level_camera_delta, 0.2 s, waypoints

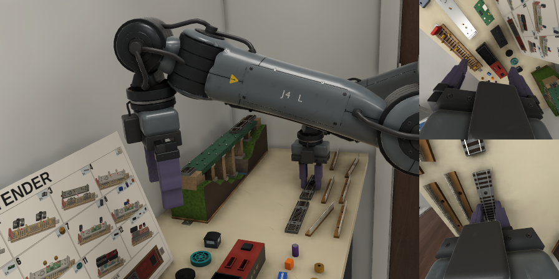R 239 502 1061, 0 100 0, -90 0 43, 29. L -92 252 570, 0 100 0, -31 0 95, 94. Base. Camera 516, -3 31 95, 100 9 0

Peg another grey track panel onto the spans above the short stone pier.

R497488500500500500489 L500500500
